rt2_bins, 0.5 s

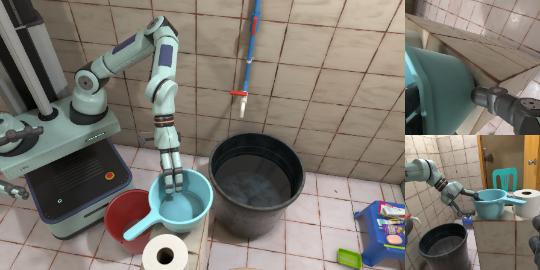R 559 -105 991, 50 85 -19, 82 -53 -21, 152, tips 0 -92 177, 15 90 178, -15 90 178. L 736 215 837, 54 -28 -79, -78 18 -60, 31, tips 0 9 173, 15 -47 180, -15 -41 180. Camera 1227 -20 1644, -54 40 -74, 58 82 1

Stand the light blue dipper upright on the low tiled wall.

0 128 128 128 128 128 128 0 128 128 128 128 128 128 128 128 128 128 128 128 128 128 128 141 128 152 129 128 133 127 128 128 127
